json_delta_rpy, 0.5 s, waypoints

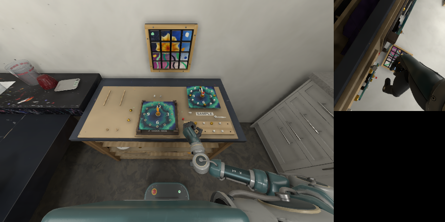R 438 -166 885, 82 -54 -20, 56 83 3, 15, tips 18 26 107, 17 68 108, 7 44 74, -10 40 66, -21 39 60. Base. Head 0 54. Camera 125 -4 1454, 59 0 -81, 0 -100 0

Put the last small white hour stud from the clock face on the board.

{"arm": {"position": {"x": 12.2, "y": 1.1, "z": 22.7}, "rotation": {"roll": 17.4, "pitch": 24.9, "yaw": -8.3}, "thumb": {"thumb_x": -0.1, "thumb_y": 0.1, "thumb_z": -0.1}, "index": {"index_x": 0.0, "index_y": -0.8, "index_z": 0.0}, "middle": {"middle_x": 0.0, "middle_y": 0.0, "middle_z": 0.1}, "ring": {"ring_x": -0.1, "ring_y": 0.1, "ring_z": -0.1}, "little": {"little_x": 0.3, "little_y": -0.1, "little_z": -0.1}}}
